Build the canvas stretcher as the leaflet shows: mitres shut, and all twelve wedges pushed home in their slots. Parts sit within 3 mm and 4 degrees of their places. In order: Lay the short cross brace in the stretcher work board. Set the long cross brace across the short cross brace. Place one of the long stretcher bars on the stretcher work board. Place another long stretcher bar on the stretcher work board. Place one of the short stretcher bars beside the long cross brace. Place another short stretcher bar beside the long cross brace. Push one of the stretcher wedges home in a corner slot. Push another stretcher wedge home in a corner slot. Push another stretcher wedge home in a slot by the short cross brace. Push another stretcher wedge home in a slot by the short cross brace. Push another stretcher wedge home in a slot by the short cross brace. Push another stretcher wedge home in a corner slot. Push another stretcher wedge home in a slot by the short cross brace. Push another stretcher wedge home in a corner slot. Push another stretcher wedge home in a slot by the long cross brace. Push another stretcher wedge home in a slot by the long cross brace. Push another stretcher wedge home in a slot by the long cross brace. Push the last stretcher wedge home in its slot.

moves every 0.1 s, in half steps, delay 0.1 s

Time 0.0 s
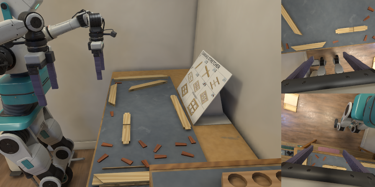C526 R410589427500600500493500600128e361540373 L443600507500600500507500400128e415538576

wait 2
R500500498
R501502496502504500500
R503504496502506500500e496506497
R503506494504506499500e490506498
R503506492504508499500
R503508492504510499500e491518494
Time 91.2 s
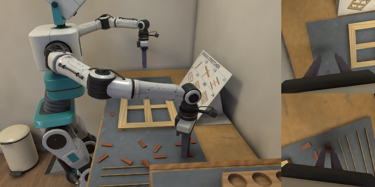C526 R538650412500600500457500410019e465569405 L500619590500600500504500400058e435551627

R500490500
R500480502
R499468506
R495464515500496500500
R490466531500492500500
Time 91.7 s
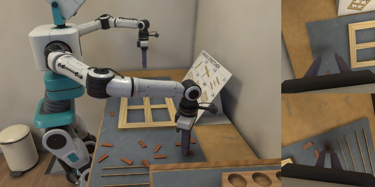C526 R538646412500600500457500410019e464568404 L501619590500600500504500400058e435551627

R485474550500490500500
R481484572500486500500
R476492587500480502500
R474496595502478502500
R474500599502480500500
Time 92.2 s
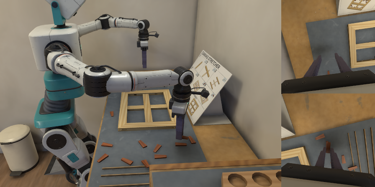C526 R534640428501600499469499405019e463566403 L500619590500600500504500400058e435551627

R472502599502480500500
R472500599502478500500e522498522
R472500599500478500500e526494527
R474502595500480500500
R475506589502480502500
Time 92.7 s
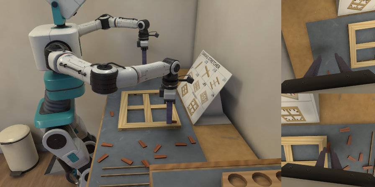C526 R526640456501600499489500401019e468566408 L501619590500600500504500400058e435551627

R480512576502484502500
R484522556500488500500
R489530537500492500500
R494536519502496500500
R499534508
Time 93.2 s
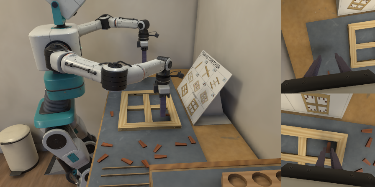C526 R521644475500600499503499400019e474568417 L500619590500600500504500400058e435551627

R500528502
R500518500
R500512500
hold
hold
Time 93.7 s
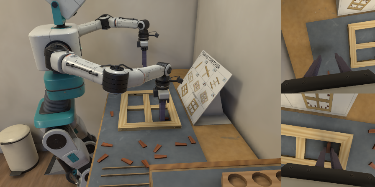C526 R521651476500600500503500400019e475571418 L500619590500600500504500400058e435551627

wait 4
R500496498500502500509
R500488498
R502488500
R504496501
R506500501
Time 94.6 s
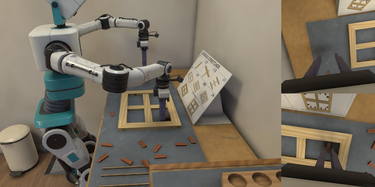C526 R521649476500600500503500400019e475570417 L500619590500600500504500400058e435551627

R506500499
R508500499
R510500502500500498509
R514500503
R516500501
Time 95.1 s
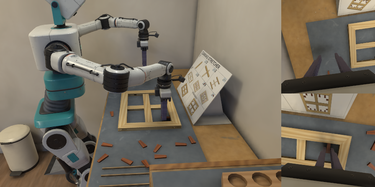C526 R523649476501600500503500400019e475570418 L500619590500600500504500400058e435551627

R514500501
R512500500
R510500500
R508500499
hold
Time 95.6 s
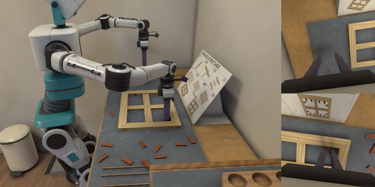C526 R527649476501600500503500400019e477571420 L500619590500600500504500400058e435551627

hold
hold
R500500500
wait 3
R500500500500500502511
hold
hold
